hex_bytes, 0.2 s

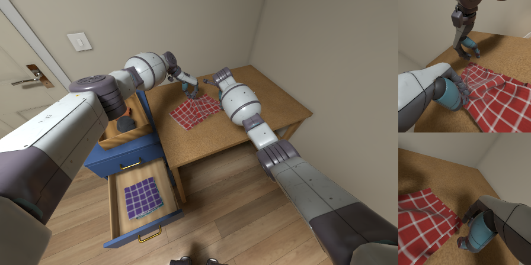R 160 635 736, 1 99 -11, 52 9 85, 41, tips 21 28 153, 30 89 154, 6 89 155. L -55 604 777, -1 100 0, -96 -1 -27, 0, tips 21 -53 151, 30 -69 154, 6 -66 153. Base. Head 3 52. Camera 1493, 0 78 62, 100 0 0

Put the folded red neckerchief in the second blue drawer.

8656D67E07B1843817A1A7FE7ED80080080D80180080F7FE800800800800800800FFF800800800800800800800800800800800800800800
